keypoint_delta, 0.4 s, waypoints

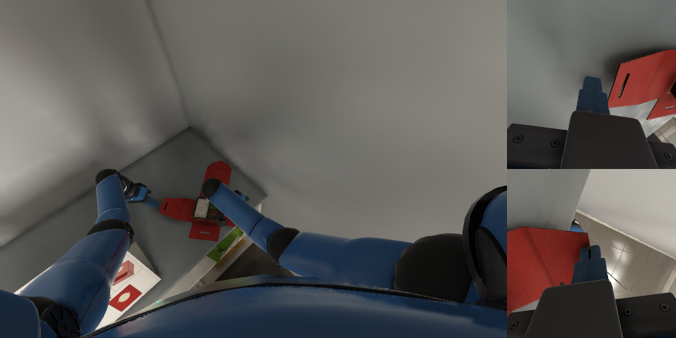R -18 848 323, 54 84 -5, 84 -54 -9, 1. L -428 875 368, 37 93 -4, 92 -37 -10, 0. Base. Camera 1753, 0 85 53, 100 0 0

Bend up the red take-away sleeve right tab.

R490522501514493499534470496 L500500500 B500500500
